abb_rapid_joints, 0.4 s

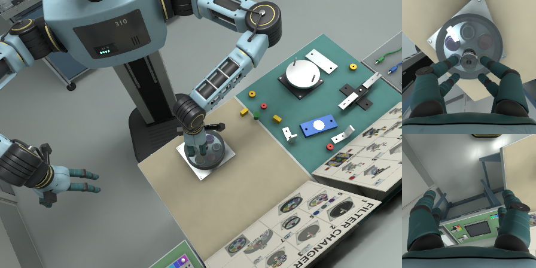R joints 109 41 -96 83 -77 98 132, 528 -214 234, 0 0 -100, 0 100 0, 112, tips 19 -66 131, 19 66 131, -19 66 131, -19 -66 131. L joints 98 43 -106 109 -88 78 51, 441 146 80, 0 0 -100, 97 -23 0, 36, tips 18 26 131, 19 -26 131, -19 -26 131, -19 26 131. Torso joints 703. Base. Camera 827 139 995, -41 3 -91, 28 96 -10
T_ROB_R: MoveAbsJ [108.8,41.3,-96.1,83.5,-76.8,97.8,132.3], vmax, fine, tool0;
T_ROB_R: g_MoveTo 111.7;
T_ROB_R: Set_thumb [18.6,-65.9,131.2];
T_ROB_R: Set_index [18.6,65.7,131.2];
T_ROB_R: Set_middle [-18.6,65.7,131.2];
T_ROB_R: Set_ring [-18.6,-65.7,131.2];
T_ROB_L: MoveAbsJ [98.4,43.3,-106.2,109.4,-87.6,78.0,51.4], vmax, fine, tool0;
T_ROB_L: g_MoveTo 36.1;
T_ROB_L: Set_thumb [18.5,26.5,131.5];
T_ROB_L: Set_index [18.6,-25.9,130.8];
T_ROB_L: Set_middle [-18.6,-25.8,131.3];
T_ROB_L: Set_ring [-18.6,25.7,130.8];
Set_torso [702.9];
Set_base [0.0,0.0,0.0];

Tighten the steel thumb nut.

T_ROB_R: MoveAbsJ [108.7,41.4,-96.1,83.5,-76.8,97.8,132.3], vmax, fine, tool0;
T_ROB_L: MoveAbsJ [97.7,42.6,-105.7,105.3,-87.1,78.1,108.5], vmax, fine, tool0;
T_ROB_L: g_MoveTo 36.4;
T_ROB_L: Set_thumb [18.5,27.1,131.5];
T_ROB_L: Set_index [18.6,-25.9,130.7];
T_ROB_L: Set_middle [-18.6,-26.1,131.3];
T_ROB_L: Set_ring [-18.6,26.0,130.9];
Set_base [0.0,0.1,0.0];
